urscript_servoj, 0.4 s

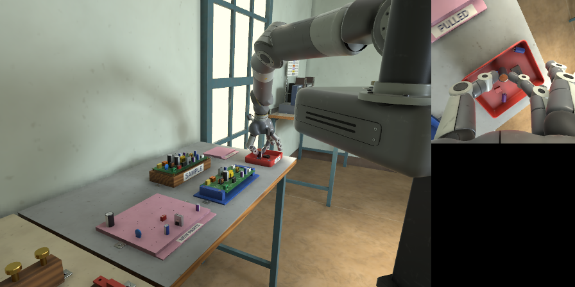R joints -14 88 -45 49 42 46 44, 856 -98 37, 30 -16 -94, 14 -97 20, 18, tips 0 -21 174, 30 95 177, 0 20 178, -30 94 176. Torso joints 916. Base. Camera -321 455 419, 93 -26 -26, -27 -96 1
servoj([-0.2365, 1.5278, -0.7837, 0.8624, 0.7246, 0.8079, 0.7706])
rq_move(225)
set_thumb([0.000, -0.021, 0.174])
set_index([0.030, 0.095, 0.177])
set_middle([0.000, 0.020, 0.178])
set_ring([-0.030, 0.094, 0.176])
set_torso([0.916])
set_base([0.000, 0.000, 0.0000])

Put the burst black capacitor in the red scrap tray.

servoj([-0.2357, 1.5323, -0.7832, 0.8587, 0.7255, 0.8084, 0.7732])
rq_move(213)
set_thumb([0.000, -0.025, 0.175])
set_index([0.030, 0.099, 0.175])
set_middle([0.000, 0.024, 0.177])
set_ring([-0.030, 0.098, 0.174])
set_base([0.000, 0.000, 0.0005])
